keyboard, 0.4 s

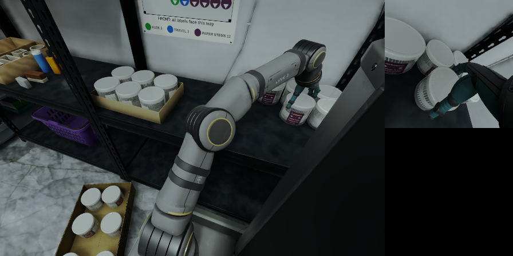R 372 373 501, 0 100 0, 89 0 46, 81, tips 13 -14 102, 18 96 100, 4 93 104. Base. Head -69 45. Camera 990, 0 71 71, 100 0 0

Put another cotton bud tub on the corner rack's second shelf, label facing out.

> a4 r25 s3 thumb -1 -5 -3 index -1 4 -3 middle 0 5 -3
